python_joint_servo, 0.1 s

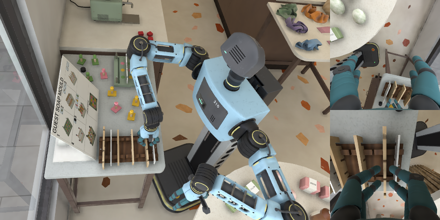R joints 101 23 -109 113 -86 73 105, 372 -31 943, -1 -1 -100, -95 30 0, 17, tips 19 -16 131, 19 16 131, -19 17 131, -19 -17 131. L joints 95 84 -82 133 -81 99 47, 345 298 1049, 0 0 -100, 100 -5 0, 112, tips 19 66 131, 19 -66 131, -19 -66 131, -19 66 131. Torso joints 723. Base. Camera 691 454 2031, -35 -46 -81, -90 41 16
right.servo_j([1.768, 0.406, -1.906, 1.970, -1.493, 1.276, 1.831])
right.gripper.move(0.017)
right.move_thumb(0.019, -0.016, 0.131)
right.move_index(0.019, 0.016, 0.131)
right.move_middle(-0.019, 0.017, 0.131)
right.move_ring(-0.019, -0.017, 0.131)
left.servo_j([1.653, 1.468, -1.435, 2.323, -1.420, 1.722, 0.813])
left.gripper.move(0.112)
left.move_thumb(0.019, 0.066, 0.131)
left.move_index(0.019, -0.066, 0.131)
left.move_middle(-0.019, -0.066, 0.131)
left.move_ring(-0.019, 0.066, 0.131)
torso.move(0.723)
base.move(0.000, 0.000, 0.000)

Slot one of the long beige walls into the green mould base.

right.servo_j([1.766, 0.402, -1.913, 1.974, -1.510, 1.259, 1.842])
right.gripper.move(0.016)
right.move_index(0.019, 0.017, 0.130)
left.servo_j([1.654, 1.469, -1.434, 2.321, -1.418, 1.723, 0.810])
